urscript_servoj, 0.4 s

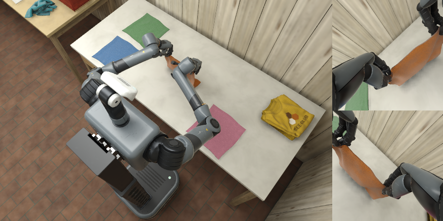R joints 53 16 -60 84 22 -75 62, 620 87 997, -1 2 -100, 99 17 0, 0, tips 17 36 125, 24 52 125, 6 53 126, -13 48 121. L joints 19 45 -19 104 36 -69 24, 617 286 995, -1 0 -100, -99 13 1, 0, tips 17 -44 121, 25 -59 125, 6 -61 125, -13 -52 121. Torso joints 762. Base. Camera -95 -410 2230, 30 32 -90, 66 -75 -4
servoj([0.9308, 0.2807, -1.0488, 1.4720, 0.3897, -1.3104, 1.0868]) # right
rq_move(255) # right
set_thumb([0.017, 0.036, 0.125]) # right
set_index([0.024, 0.052, 0.125]) # right
set_middle([0.006, 0.053, 0.126]) # right
set_ring([-0.013, 0.048, 0.121]) # right
servoj([0.3303, 0.7846, -0.3398, 1.8231, 0.6286, -1.2103, 0.4116]) # left
rq_move(254) # left
set_thumb([0.017, -0.044, 0.121]) # left
set_index([0.025, -0.059, 0.125]) # left
set_middle([0.006, -0.061, 0.125]) # left
set_ring([-0.013, -0.052, 0.121]) # left
set_torso([0.762])
set_base([0.000, 0.000, 0.0000])

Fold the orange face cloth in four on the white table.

servoj([0.8597, 0.3018, -1.1059, 1.5429, 0.3257, -1.3077, 1.1498]) # right
set_thumb([0.023, 0.078, 0.103]) # right
set_index([0.022, 0.026, 0.112]) # right
set_middle([0.006, 0.038, 0.118]) # right
servoj([0.2103, 0.7886, -0.3364, 1.8941, 0.5790, -1.1635, 0.4290]) # left
rq_move(255) # left
set_thumb([0.022, -0.072, 0.105]) # left
set_index([0.023, -0.037, 0.115]) # left
set_middle([0.006, -0.047, 0.119]) # left
set_base([0.000, 0.000, 0.0001])
